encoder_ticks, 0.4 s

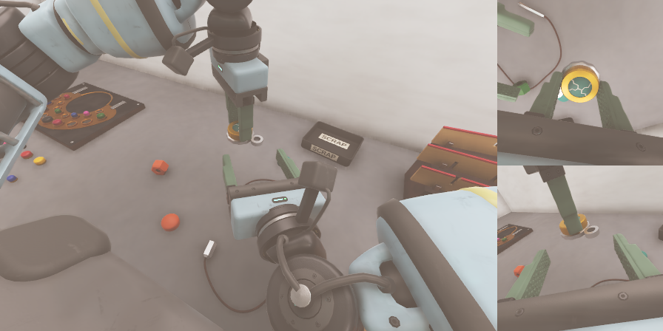R joints 144 3 -113 130 2 -80 -59, 443 138 912, 74 66 -12, 65 -75 -7, 80. L joints 137 42 -78 106 103 -106 -152, 497 197 926, 1 0 -100, 62 78 0, 44. Torso joints 251. Base. Head 28 47. Camera 231 37 1151, 60 32 -73, 47 -88 0
3686,2086,767,3528,2076,1143,1378,80,3606,2530,1162,3255,3217,847,318,44,251,0,0,2048,2365,2582

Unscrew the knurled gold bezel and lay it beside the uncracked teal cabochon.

3676,2101,700,3540,1902,1174,1385,80,3599,2528,1193,3317,3244,833,199,28,253,0,0,2048,2365,2581
